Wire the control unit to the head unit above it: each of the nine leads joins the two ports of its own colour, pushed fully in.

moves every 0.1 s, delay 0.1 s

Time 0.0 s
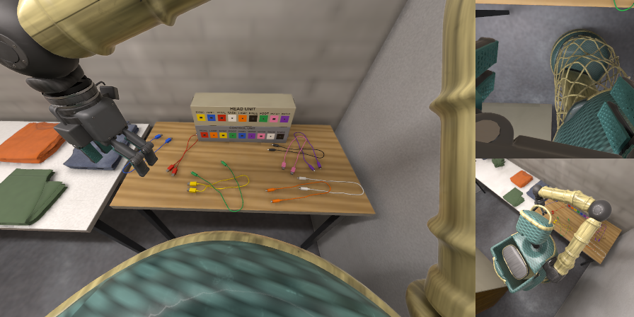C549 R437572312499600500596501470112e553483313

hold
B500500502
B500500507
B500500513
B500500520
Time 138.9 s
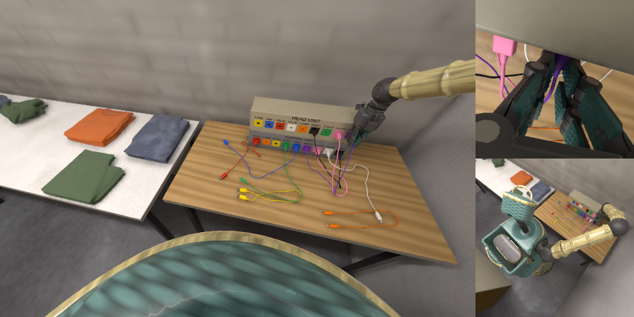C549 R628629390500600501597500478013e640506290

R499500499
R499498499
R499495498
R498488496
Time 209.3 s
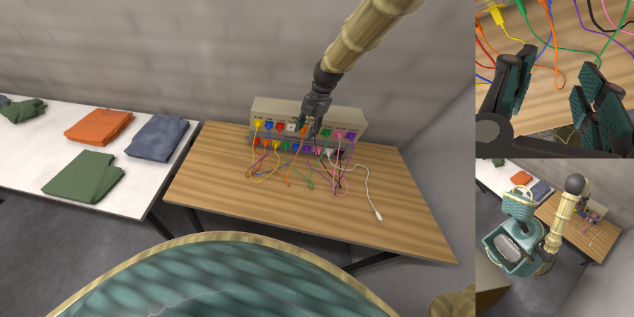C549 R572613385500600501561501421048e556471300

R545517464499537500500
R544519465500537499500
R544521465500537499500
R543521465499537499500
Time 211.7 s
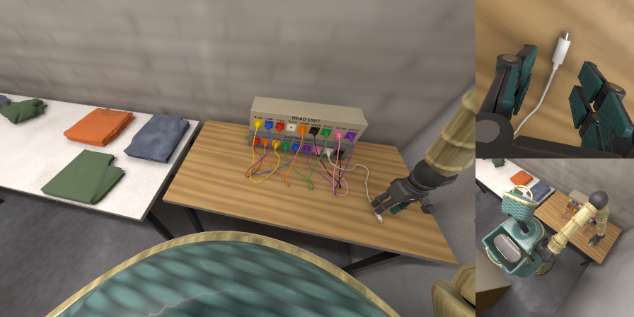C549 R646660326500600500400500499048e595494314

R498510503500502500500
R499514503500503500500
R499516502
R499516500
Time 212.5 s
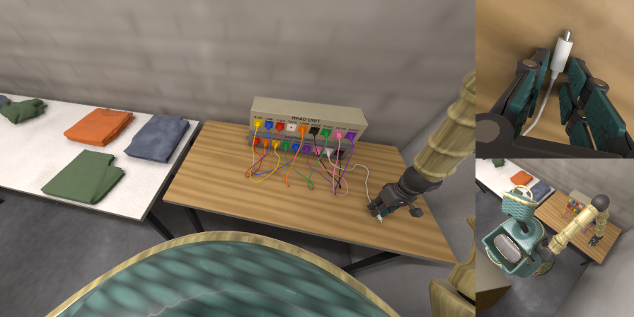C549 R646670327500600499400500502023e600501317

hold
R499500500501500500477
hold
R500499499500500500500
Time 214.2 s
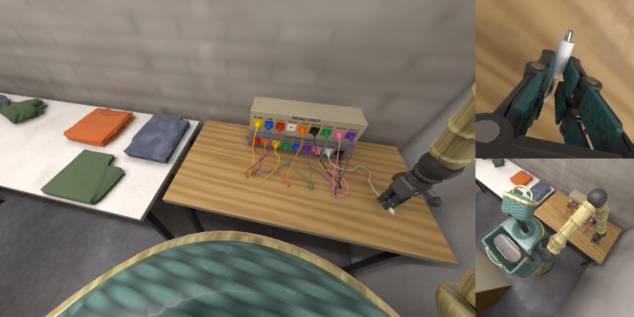C549 R644650328500600500403500477012e590486309

R471450519499462500500
R464458524499462500500
R458465528499461500500
R454473530499461500500e478482481
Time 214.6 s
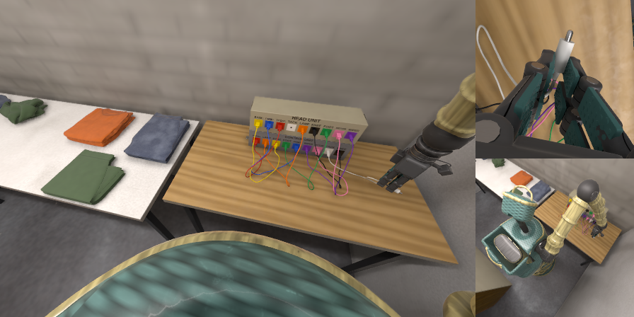C549 R633628336501600500431501428012e574472298

R451480532500462501500e483486485
R450486533500462501500e486491490
R449491534500461500500e490495494
R448495534500462500500
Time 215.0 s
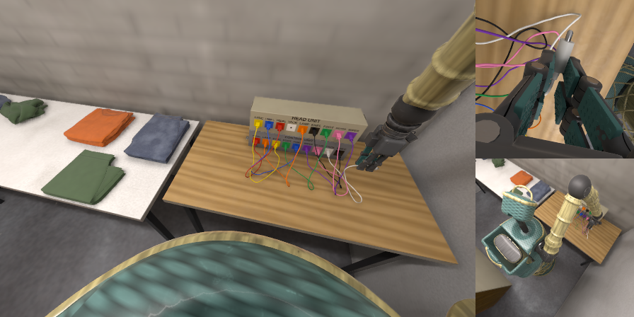C549 R612618349502600499483500402012e564466292

R448497535500462501500
R449498536500462501500
R450500537501462501500
R451503539501461501500
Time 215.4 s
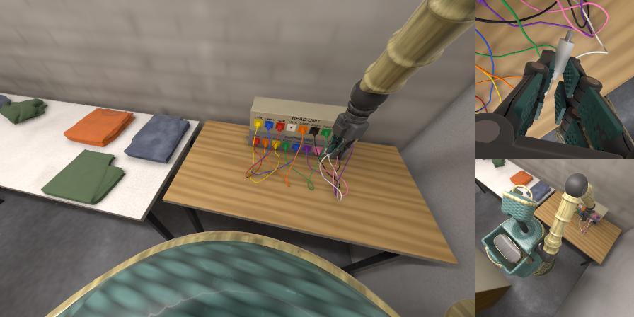C549 R589617364503600500540499408012e560466293

R453505540501461501500
R456509543501462501500
R461513545501463501500
R473520546501469500500
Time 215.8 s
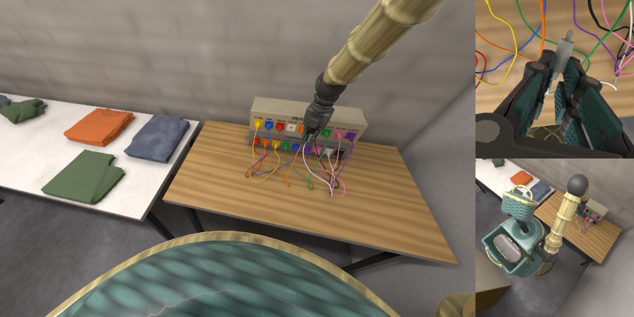C549 R571618379502600502580499440012e561471300

R485525543501478500500
R495523532501488501500
R502516519
R503508508
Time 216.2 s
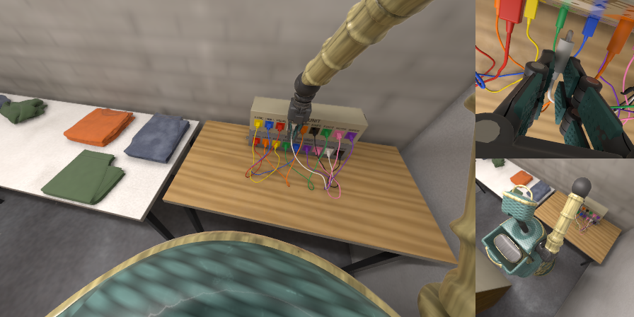C549 R561627399501600502598499478012e565484313

R501502502
hold
hold
hold
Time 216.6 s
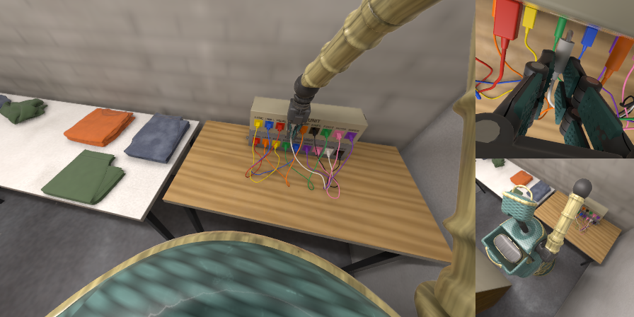C549 R562629401501600503598500478012e566486315

hold
R501500500
hold
hold
hold
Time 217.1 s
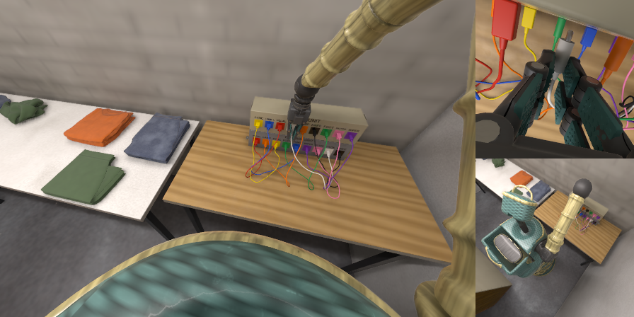C549 R562629401501600503598500478012e566486315

R499500500
R498501502
R498501504
R500501505
R501500505
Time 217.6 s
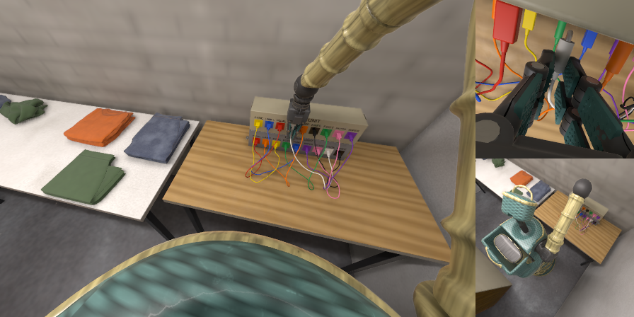C549 R561630402501600503598500478012e566487316

R501499505
R501499505
R501500507
R502500509
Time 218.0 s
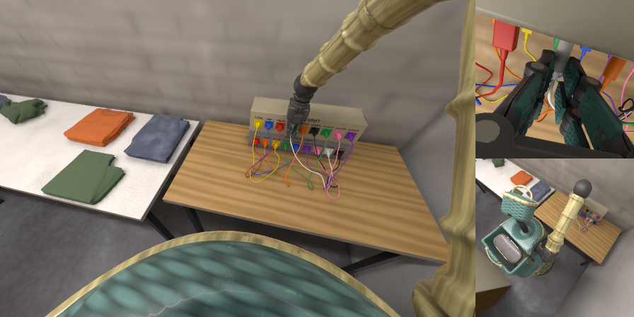C549 R562630404500600503598500478012e566488317

R502500511
R502501510
R502501511
R503501511
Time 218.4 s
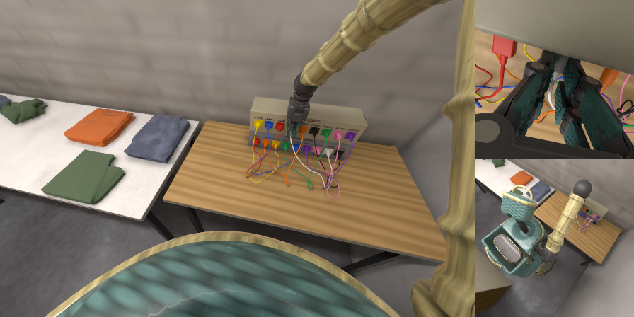C549 R562630406500600502598500478012e566489318

R503501513
R503501515
R504501517
R500502503501500500500
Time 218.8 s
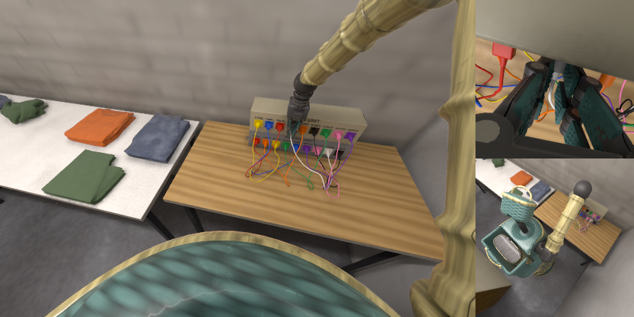C549 R562629407500600500598500478012e567490320

hold
R500502502502500499500
hold
hold
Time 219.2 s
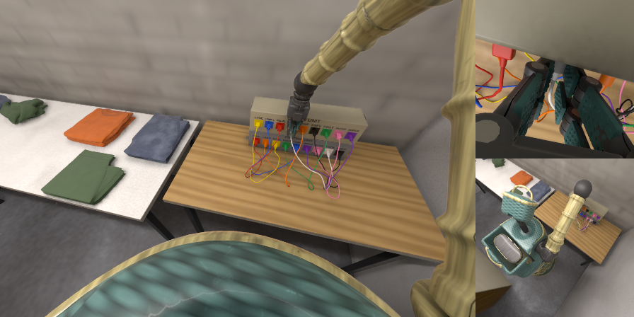C549 R562629406500600501597500478012e566489318

hold
R500501502502499500515
R500501500
R499500500
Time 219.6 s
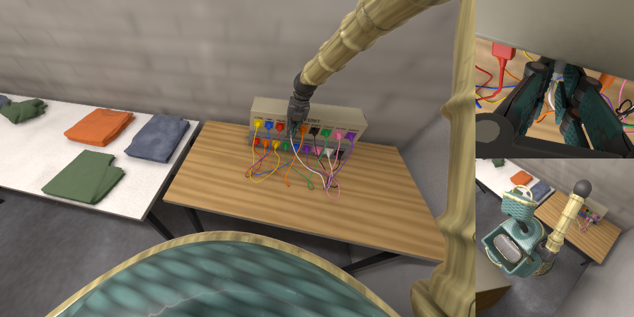C549 R562629406501600502598500478012e566489318

R499498500
R499490498
R498479496500500500535
R498463491
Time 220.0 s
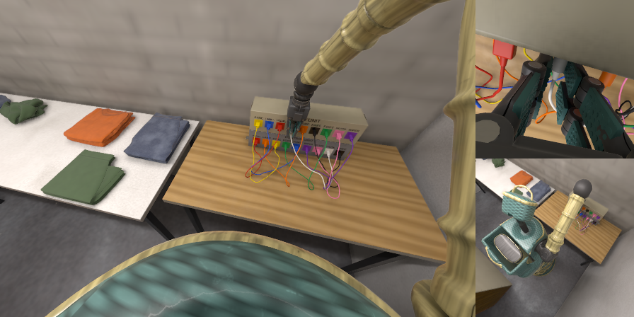C549 R562628405501600503598500478024e566487316

R497450487
R496442482
R494443477
R492451468498500501500
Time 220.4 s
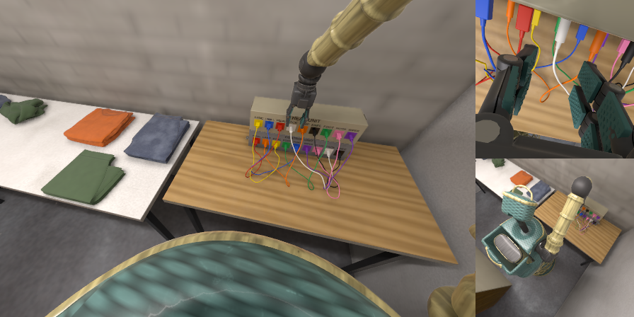C549 R561608400501600503598500478048e565475304

R491462462
R493481469
R495498480
R497505491
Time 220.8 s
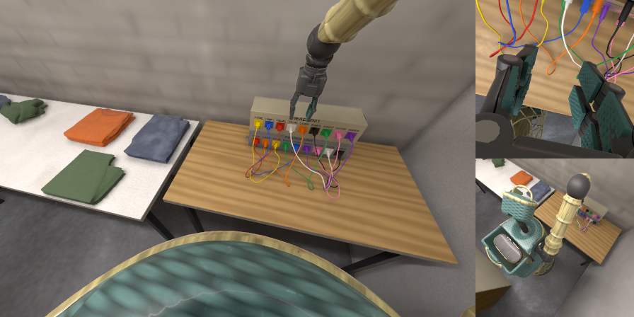C549 R558592387500600502598500478048e563463289

hold
hold
hold
hold
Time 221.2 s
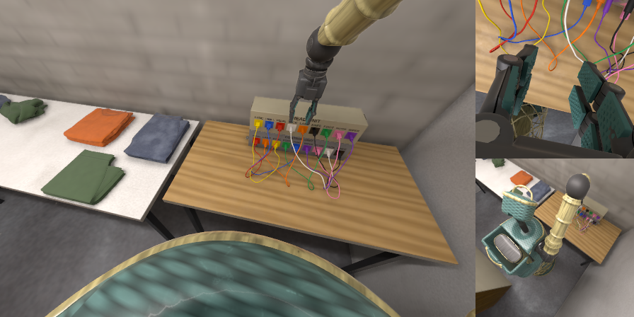C549 R557593384500600501598500478048e563463287

hold
R500500501
hold
R499500500
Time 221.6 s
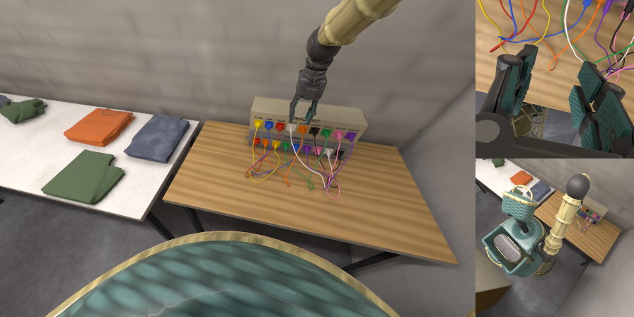C549 R557593384500600501598500478048e563463287

hold
hold
hold
hold
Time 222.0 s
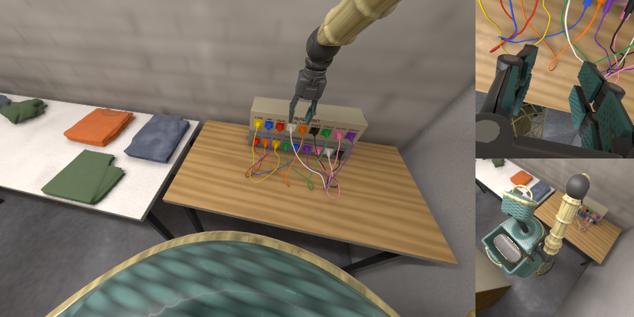C549 R557593384500600501598500478048e563463288

hold
hold
hold
hold
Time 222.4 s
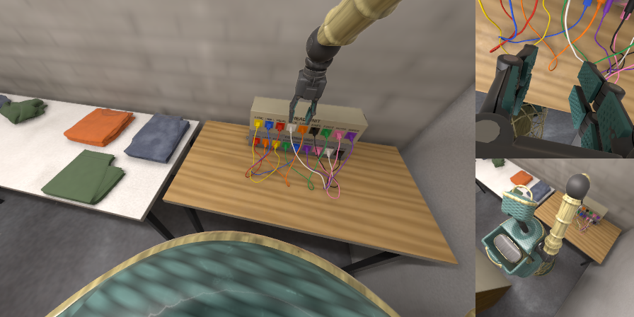C549 R557593384500600501598500478048e563463288

hold
hold
hold
hold
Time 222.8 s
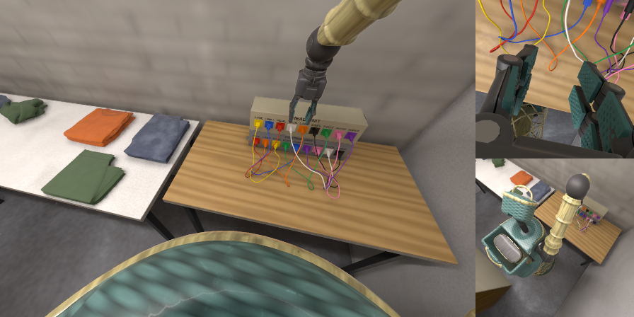C549 R557593384500600501598500478048e563463288

done
